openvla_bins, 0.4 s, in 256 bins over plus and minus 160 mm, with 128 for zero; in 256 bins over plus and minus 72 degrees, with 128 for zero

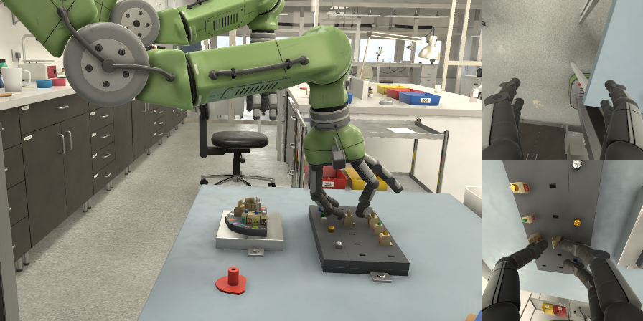R 165 77 770, 18 90 40, -98 15 12, 18, tips 18 -30 147, 18 4 144, -18 8 146, -18 -99 132. L 46 -120 1099, -2 97 24, 9 24 -97, 126, tips 18 74 147, 18 -74 147, -18 -74 147, -18 74 147. Base. Camera 298, 2 -97 -24

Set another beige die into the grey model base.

128 133 129 128 128 128 36 128 128 128 128 128 128 128 128 128 128 128 128 128 128 128 128 128 128 255 128 128 128 128 128 128 128 128 128 128 128 128 128 128 128
